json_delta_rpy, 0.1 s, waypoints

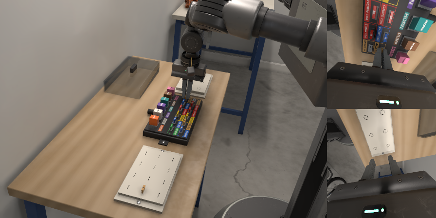R 384 -338 151, 0 0 -100, 96 -27 0, 38. L 445 -107 48, 0 0 -100, 96 -26 0, 4. Camera 551 938 639, -2 -85 -53, -100 -1 7

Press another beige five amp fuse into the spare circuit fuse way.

{"right": {"position": {"x": -0.2, "y": 0.4, "z": 0.8}, "rotation": {"roll": 0.3, "pitch": -0.3, "yaw": 0.0}}, "left": {"position": {"x": 0.1, "y": -0.1, "z": 0.0}, "rotation": {"roll": 0.1, "pitch": 0.1, "yaw": 0.2}, "grip": 0.14}}
